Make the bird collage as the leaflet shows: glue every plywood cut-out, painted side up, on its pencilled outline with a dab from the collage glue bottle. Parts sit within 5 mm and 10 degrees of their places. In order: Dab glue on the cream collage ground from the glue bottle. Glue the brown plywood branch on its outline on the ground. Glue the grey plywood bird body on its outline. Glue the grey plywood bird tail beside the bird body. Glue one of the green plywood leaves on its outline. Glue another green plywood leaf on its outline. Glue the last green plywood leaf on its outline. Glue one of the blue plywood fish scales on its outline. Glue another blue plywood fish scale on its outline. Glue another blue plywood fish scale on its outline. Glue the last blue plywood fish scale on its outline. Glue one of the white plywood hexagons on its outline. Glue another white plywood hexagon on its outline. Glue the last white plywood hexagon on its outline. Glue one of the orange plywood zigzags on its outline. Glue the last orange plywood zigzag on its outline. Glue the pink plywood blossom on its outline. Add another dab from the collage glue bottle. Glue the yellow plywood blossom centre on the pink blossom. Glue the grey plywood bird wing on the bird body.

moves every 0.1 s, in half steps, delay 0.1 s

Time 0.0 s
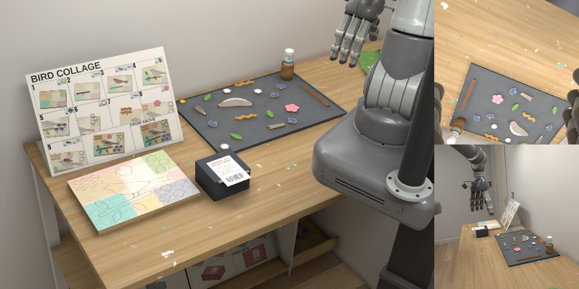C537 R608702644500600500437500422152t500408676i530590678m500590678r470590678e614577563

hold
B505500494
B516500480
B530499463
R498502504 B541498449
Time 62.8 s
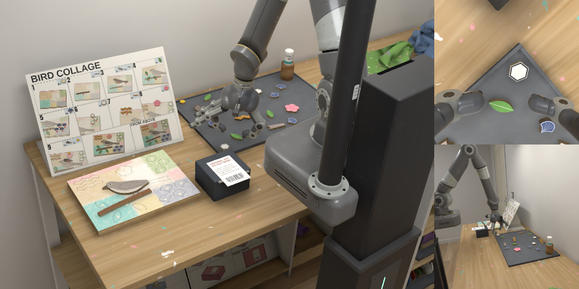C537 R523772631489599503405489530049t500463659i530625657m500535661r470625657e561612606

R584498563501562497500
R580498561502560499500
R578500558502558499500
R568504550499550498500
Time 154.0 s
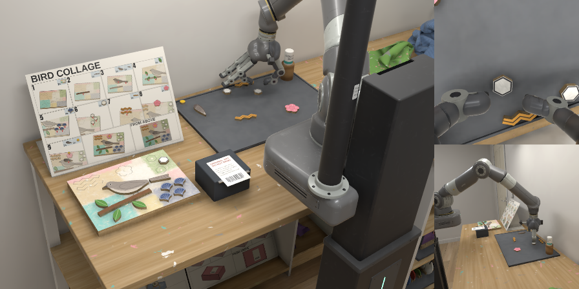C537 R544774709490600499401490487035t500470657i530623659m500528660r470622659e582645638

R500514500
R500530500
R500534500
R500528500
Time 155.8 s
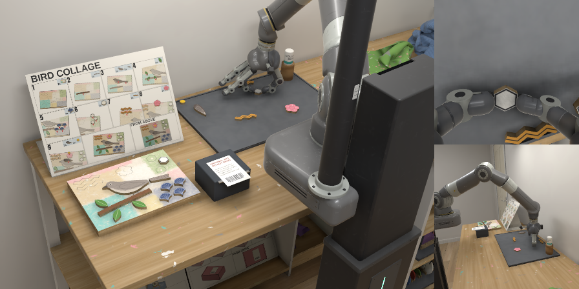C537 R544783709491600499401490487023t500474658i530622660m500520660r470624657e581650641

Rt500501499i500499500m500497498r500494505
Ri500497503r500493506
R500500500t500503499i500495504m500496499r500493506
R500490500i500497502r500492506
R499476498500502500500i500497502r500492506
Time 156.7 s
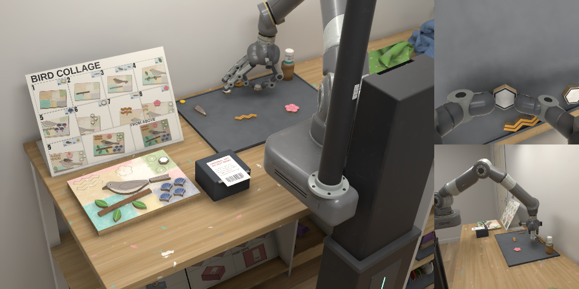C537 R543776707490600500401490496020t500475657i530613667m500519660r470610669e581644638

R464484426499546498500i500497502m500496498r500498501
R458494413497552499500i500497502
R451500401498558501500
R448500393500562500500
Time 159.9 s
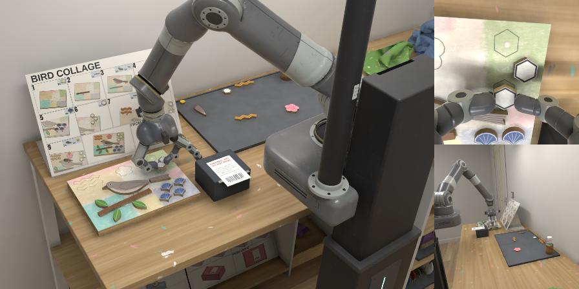C537 R467776595509600505585490553020t500475657i530607670m500519660r470605671e505630548

R500510500
R500506500
hold
hold
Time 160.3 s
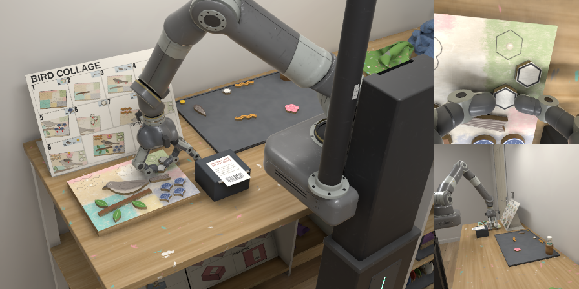C537 R467779594508600506583490555020t500475657i530607670m500519660r470605671e504631549

Rt500502500m500497499
R501504502t500501500m500499500
Rt500499500m500501500
Rt500497500m500502500
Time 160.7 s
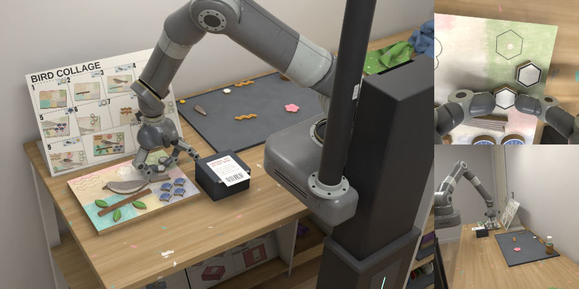C537 R467779595508600506583490555020t500476657i530607670m500519660r470605671e504631549

Rt500496500m500504500
hold
hold
Rt500500501i500509494m500502500r500509494
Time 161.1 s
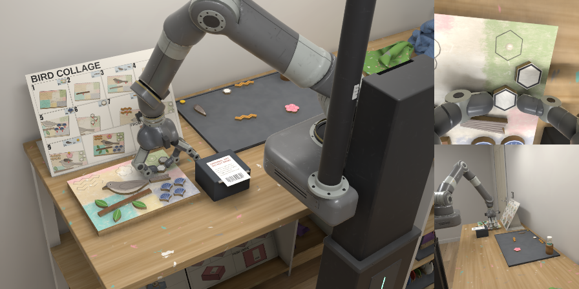C537 R467780595508600506583490554026t500473657i530607670m500522660r470605671e504631549

R501488502t500498501i500513491m500505500r500513491
R505466504i500513490r500514490
R517458524503498501500i500510492r500511492
R537468557507498503500r500507494
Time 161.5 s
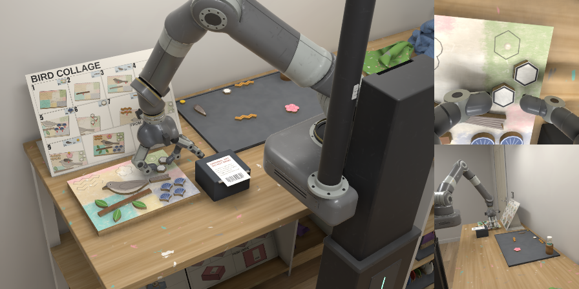C537 R467776595508600506583490554032t500471658i530619662m500526660r470616664e505629549

R553484582508498505500r500505496
R565494598509498506500i500504496
R570498605510498508500i500502498
R570500610511496507500
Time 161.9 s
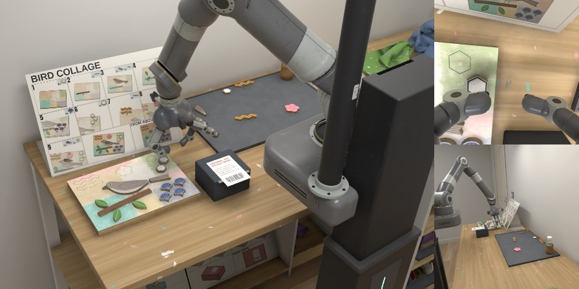C537 R478772612504599512583490556034t500470658i530623658m500528660r470624657e510623557

R567500609510496505500i500504497
R563500609510498505500
R559500611511498507500i500502498
R554500615510498508500
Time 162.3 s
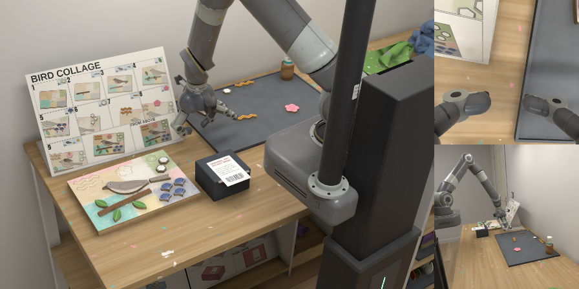C537 R493772637498598519582490557034t500470658i530624658m500528660r470624657e517621575

R551498617510498508500
R547498619511498507500
R543500619511498507500
R538500622510498508500
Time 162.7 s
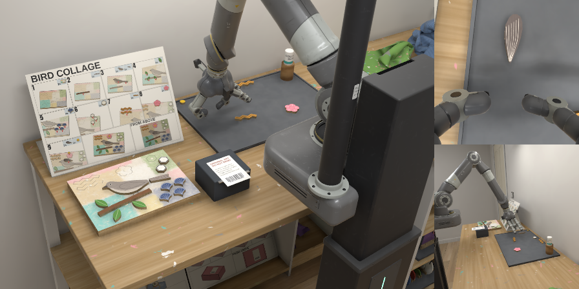C537 R504772663493596526581490558034t500470658i530625657m500528660r470624657e527622595

R535500622510496508500
R532498617510496508500
R528498607510498508500
R523500591510498508500
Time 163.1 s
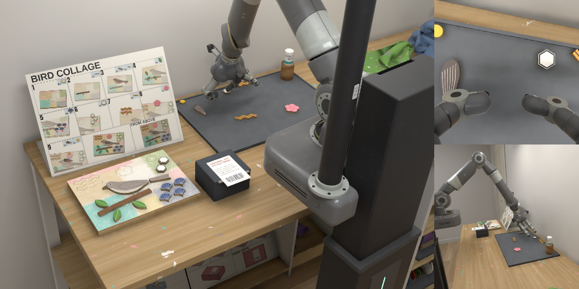C537 R512772690487594533580490559034t500470658i530624657m500528660r470624657e539627613

R518506571
R511510552505500504500
R504510530505500504500
hold
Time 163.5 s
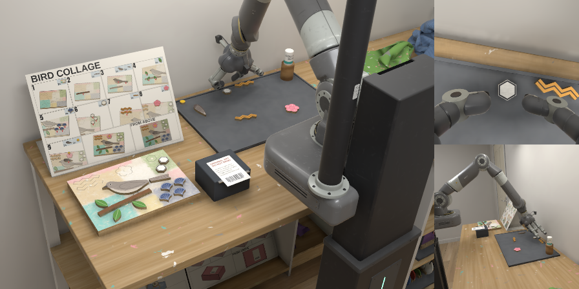C537 R517773707483591537580490560034t500470658i530624657m500528660r470624657e547633623

R498500501
hold
hold
R500516500
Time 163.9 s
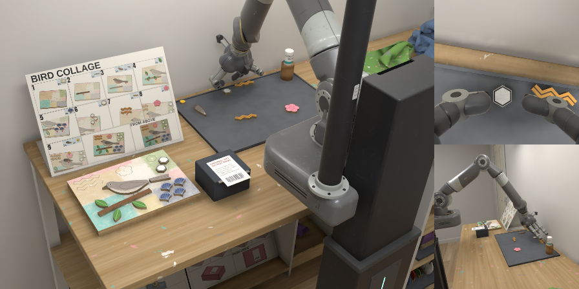C537 R517773709482591538580490560034t500470658i530624657m500528660r470624657e548633624

R498530501500498500500
R497534502
R498530501
R500522500
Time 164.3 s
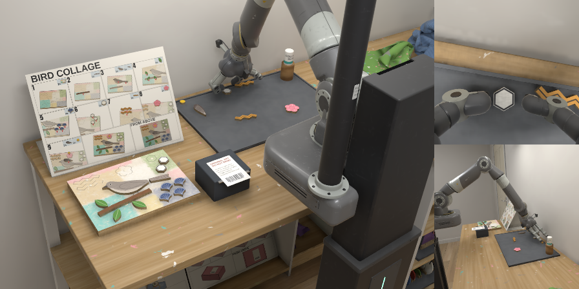C537 R517779709482591538579490560034t500470658i530624657m500528660r470624657e548637627

R502516499
R500508500
hold
R500502500
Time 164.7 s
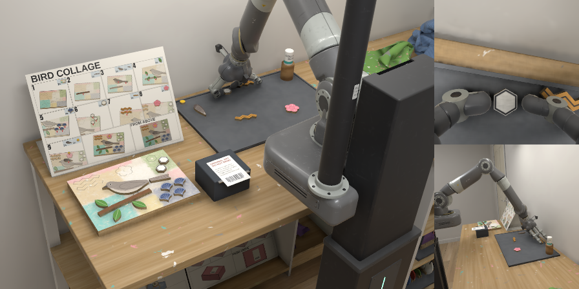C537 R516782709482591538579490560034t500470658i530624657m500528660r470624657e549639629

hold
Rt500504500m500496500
Rm500495500
Rt500504500m500495500
Rt500504500m500495500
Rm500495500
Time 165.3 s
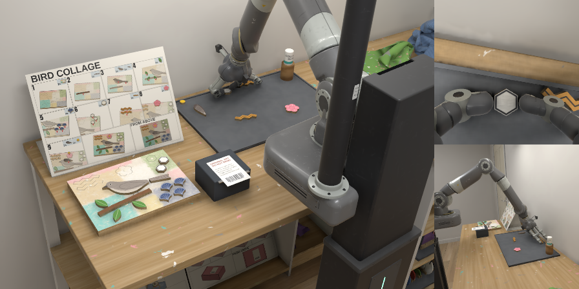C537 R516782709482591538579491560027t500473658i530624657m500524660r470624657e549640629

Rt500503500m500495500
Rt500503500m500495500
Rt500499500m500499500
Rt500501499i500498502m500497498r500498502
Ri500493506m500496498r500493506
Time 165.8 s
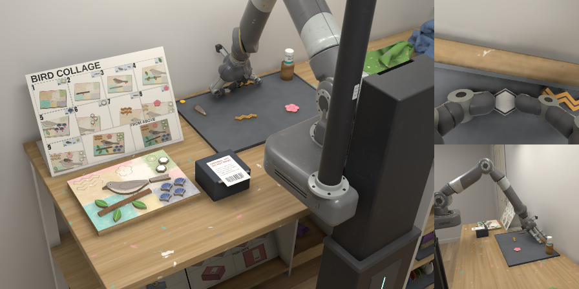C537 R516782709482591538579491560021t500475658i530624657m500519661r470624657e549640629

R500500500t500503499
R500488500i500492506r500492506
R499474498t500502499i500494505m500497499r500492506
R499460498i500494504r500493505
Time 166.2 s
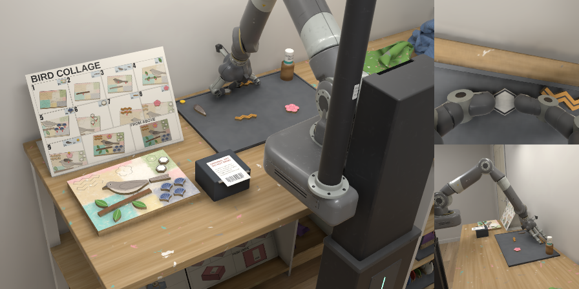C537 R517782709482591538579491560020t500475658i530618663m500519660r470618663e549639628

R501448497500502500500r500495504
R496436490i500499500r500497502
R491428482500502500500i500498501
R487422463e489444441
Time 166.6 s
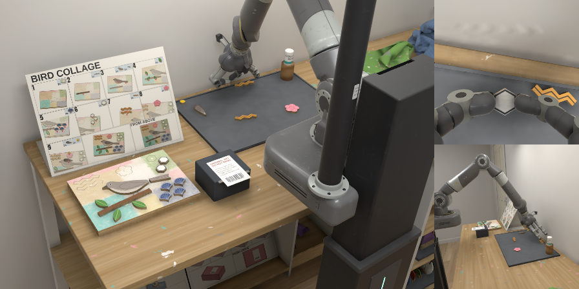C537 R516770708482591538580491560020t500475658i530612667m500519660r470611668e548631622

R480424444499504498500e485440430
R468440418499504498500e476444419
R460458398e467450412
R457480388499504498500t500503499i500499501m500496498r500499500e463462413
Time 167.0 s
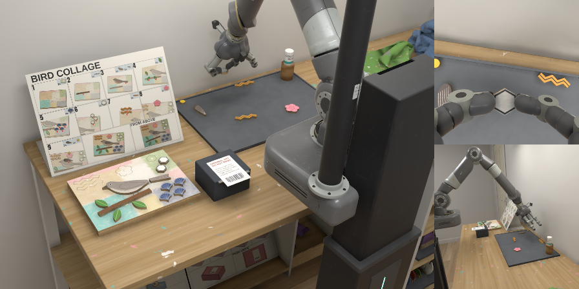C537 R512754696483591539581491558020t500475658i530610668m500519660r470610668e545618607

R455494385i500497502m500495498r500498501e459472415
R451502387500504500500r500497502e460480419
R449502391i500496502e463484422
R448502396499502498500r500498502e463492422
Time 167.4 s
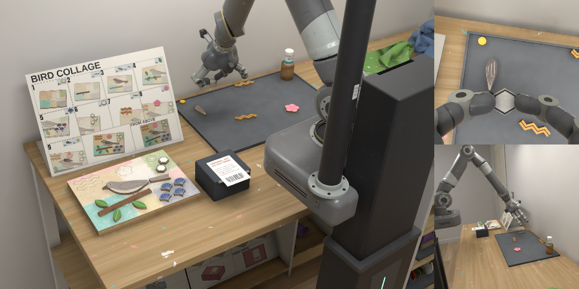C537 R502751670484591539583491555020t500475658i530608669m500519660r470608669e538611588

R445500403499504498500e463496422
R442500406e463500422
R438502407499502498500r500500499e466504422
R435502406499504498500e469508423
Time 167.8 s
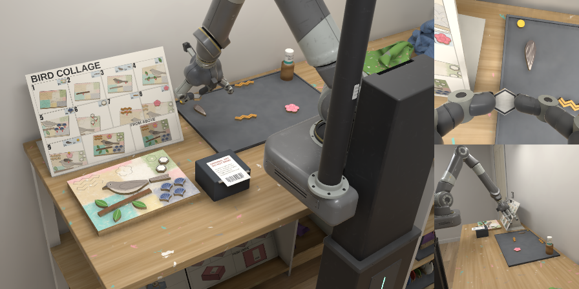C537 R489751648485591539584491554020t500475658i530606670m500519660r470607671e530609570

R433500410500504500500
R428504410500504500500r500499500
R424516408
R428532413500502500500
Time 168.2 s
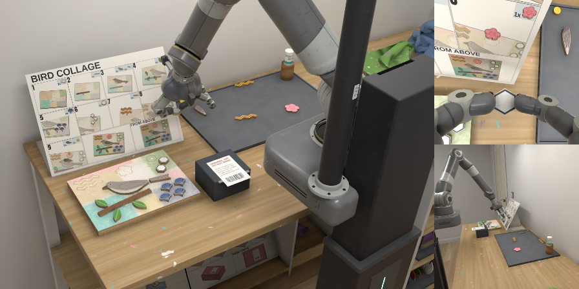C537 R474752627486591540585491551020t500475658i530606670m500519660r470606670e523612552

R439552427500502500500
R455568446500502500500
R473572467500502500500
R485566483
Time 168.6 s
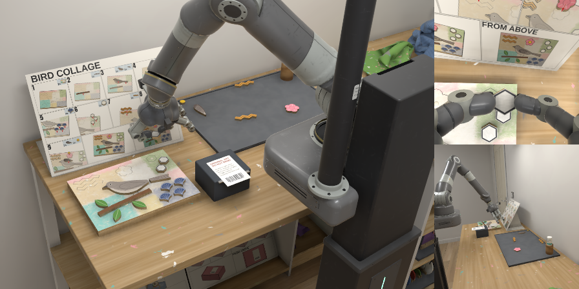C537 R461763611488591540586490549020t500475658i530606670m500519660r470605671e512623539

R493550493499500503500
R501534497
R500516500t500502499m500496498
Ri500501499r500502499
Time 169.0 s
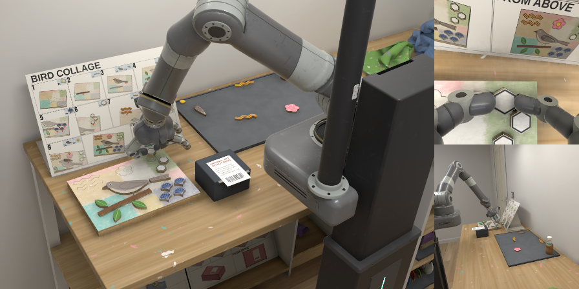C537 R458775609488591540587490549020t500475658i530606670m500519660r470605671e505631538

Ri500503499r500503499
R502498499500502500500i500504498r500504498
hold
R500500500500500500500
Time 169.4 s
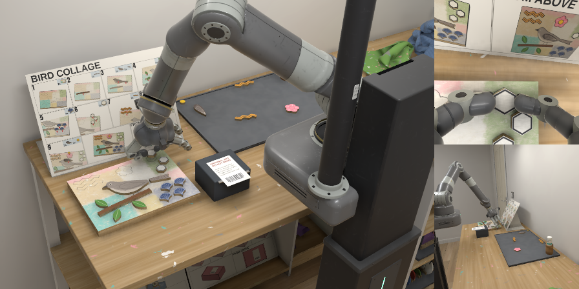C537 R459775608488591540587490548020t500475658i530609669m500519660r470608669e505632538

R501504502
R501512502500502500500
R500518500500504500500
R497516499500504500500
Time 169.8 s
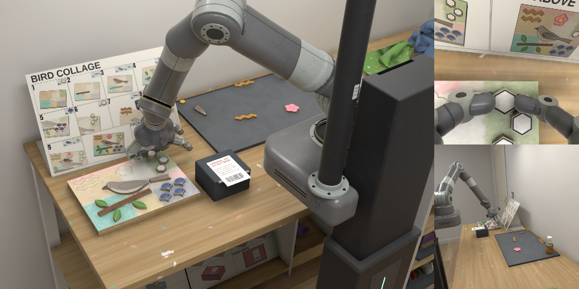C537 R459776609488591540587490548020t500475658i530610668m500519660r470609669e504633538

R500512500
hold
hold
Rt500501500m500498499r500501500
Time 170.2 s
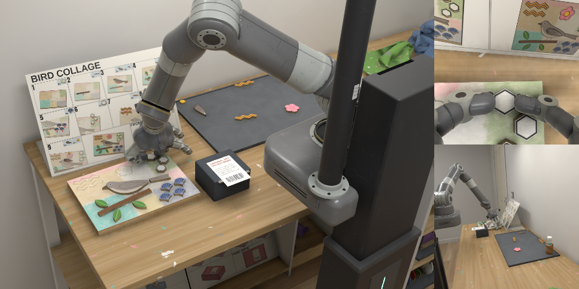C537 R458779609489591541588490546020t500475658i530610668m500519660r470609669e502635537

R500504500m500499500r500501500
Rt500499500m500501500r500499500
Rt500497500m500503500r500499500
R501502502t500495500m500504500
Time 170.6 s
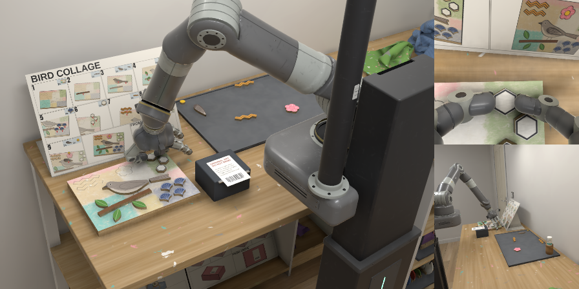C537 R458779608489591540588490546021t500475657i530610668m500519660r470609669e502635537

hold
hold
R504480502497496499500t500497501
R510460508496490498500t500497501
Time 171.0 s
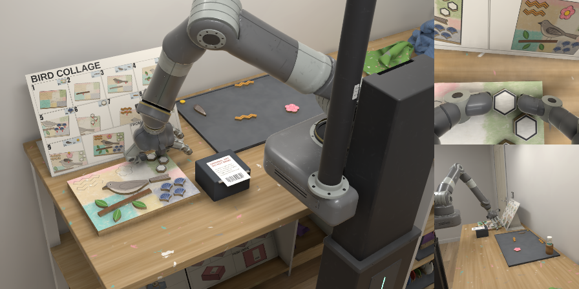C537 R459779609489591540588490546028t500472657i530610668m500523660r470609668e502635538

R530464526492480495500t500501501i500506496m500502500r500506496
R549480541488472491500i500510492r500510493
R555488548486468490500t500503500i500512491r500511492e542456610
R559492550488466488500i500509493r500509493e543466605
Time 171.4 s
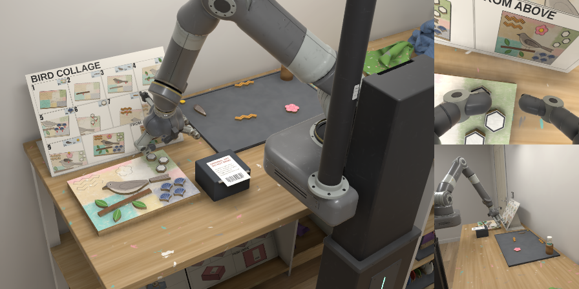C537 R466772615487594532578490561030t500471658i530616664m500524660r470616664e509624552

R558496549489468490500i500506495r500507495e545474604
R560498552488468488500i500503497e546480601
R566500558486462485500i500502498e545488592
R574500563487458482500r500501499e546494587
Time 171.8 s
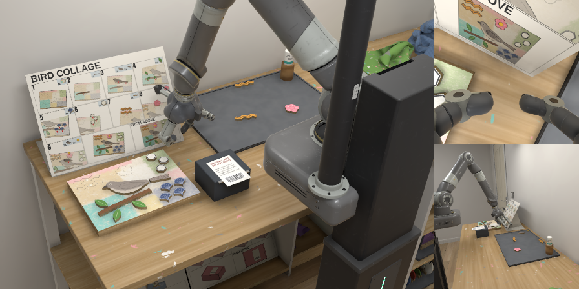C537 R480771626489597521558489581029t500473658i530623658m500525660r470624657e519618573

R582500569488454481500e549498583
R589498576489450479500e547504577
R594500580492458479500e545506569
R597500581497476488500e547504560
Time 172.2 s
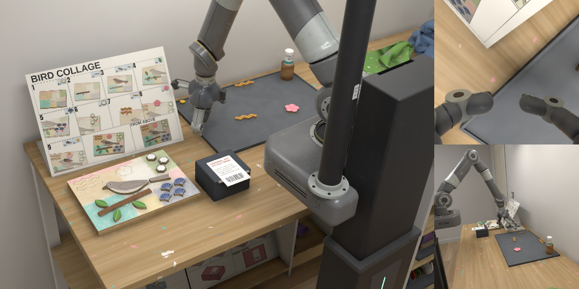C537 R499772642498599511524490597029t500473658i530624657m500525660r470625657e529618591

R597500577499490494500
R596500575
R584500568500500500500
R573502558
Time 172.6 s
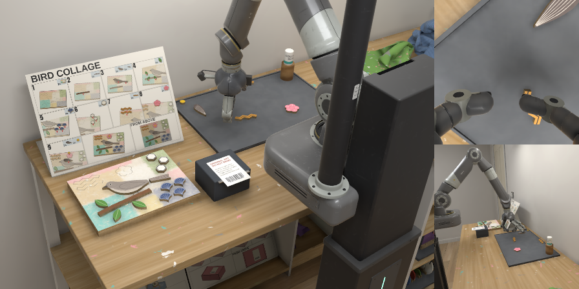C537 R520772659502600509516490598029t500473658i530624657m500525660r470625657e540619604

R558508544
R538514531
R520514518
R509508506
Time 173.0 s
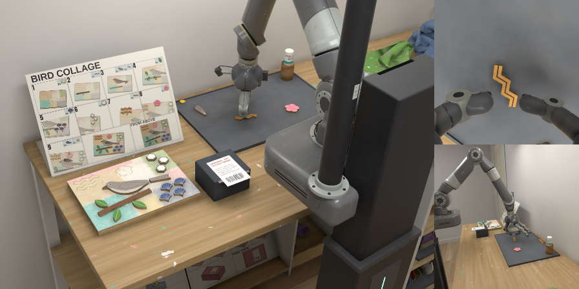C537 R531774668501600509516491598029t500473658i530624657m500525660r470625657e548621612

hold
hold
hold
R498514501t500501500m500498500r500499501
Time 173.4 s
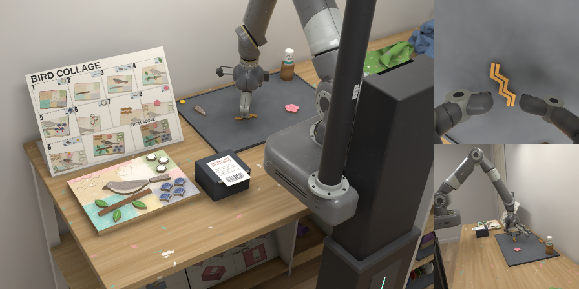C537 R532774669501600510516490598029t500473658i530624657m500525660r470625657e549621613

R498528501t500502499i500496504m500496498r500495505
R498534501t500501500i500500501m500499500r500499500
R500530500t500503499i500496503m500496498r500497503
R500522500t500500501i500501499m500499500r500502498
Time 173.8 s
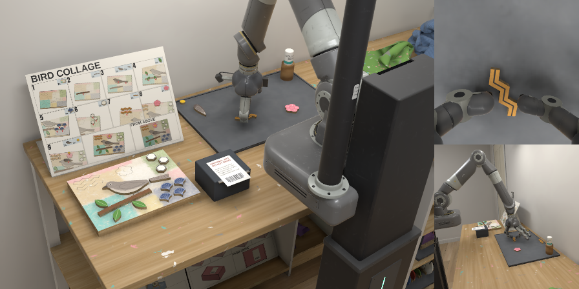C537 R532780669502600509516490598025t500474657i530624658m500522659r470622659e547625616

R500516500t500502499i500499501m500497499r500497502
R500508500t500501500i500505495m500501501r500502498
Rt500501500r500505496
Ri500505496r500505496
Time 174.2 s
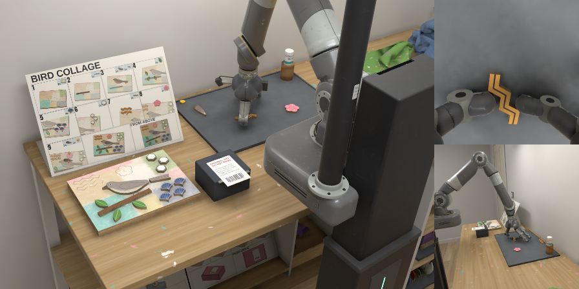C537 R532783669501600510516490598022t500475657i530621661m500521659r470619662e546627618

Rr500504496
Rt500500501
hold
Rt500505500i500502498m500496500
